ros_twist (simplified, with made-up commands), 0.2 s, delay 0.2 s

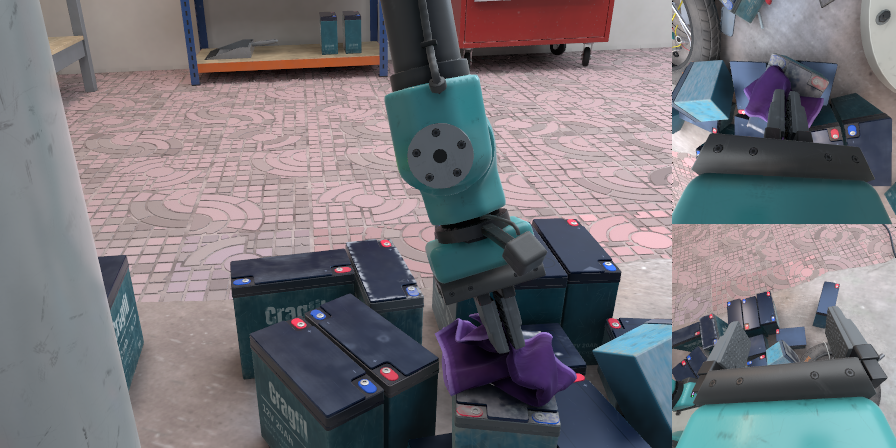R 626 -359 526, 84 34 -43, 40 -92 5, 94. L 422 -145 265, -13 -39 -91, -54 80 -27, 5. Camera -81 -256 622, 78 46 -43, 49 -87 -3

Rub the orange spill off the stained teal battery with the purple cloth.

right_twist: {linear: {x: 0.000, y: -0.001, z: 0.000}, angular: {x: 0.00, y: 0.00, z: 0.00}}
right_gripper: {position: 0.094}
left_twist: {linear: {x: 0.178, y: 0.090, z: -0.023}, angular: {x: -0.04, y: -0.18, z: 0.38}}
left_gripper: {position: 0.000}
